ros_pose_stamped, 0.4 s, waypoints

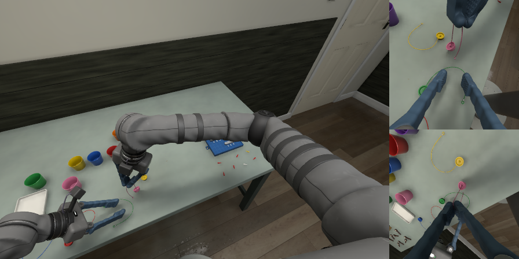R 395 160 124, 0 35 -94, -39 -86 -32, 0. L 346 219 40, 38 -57 -73, -83 -55 -1, 32. Camera 99 -14 648, 68 -12 -72, -17 -98 0
right_pose: {position: {x: 0.3950, y: 0.1604, z: 0.1241}, orientation: {x: -0.965, y: 0.196, z: 0.034, w: 0.173}}
right_gripper: {position: 0.0000}
left_pose: {position: {x: 0.3465, y: 0.2187, z: 0.0396}, orientation: {x: 0.819, y: -0.442, z: 0.323, w: 0.171}}
left_gripper: {position: 0.0320}

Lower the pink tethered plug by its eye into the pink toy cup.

right_pose: {position: {x: 0.3950, y: 0.1603, z: 0.1240}, orientation: {x: -0.964, y: 0.196, z: 0.034, w: 0.173}}
left_pose: {position: {x: 0.3679, y: 0.1872, z: 0.0257}, orientation: {x: 0.852, y: -0.375, z: 0.335, w: 0.146}}
left_gripper: {position: 0.0140}
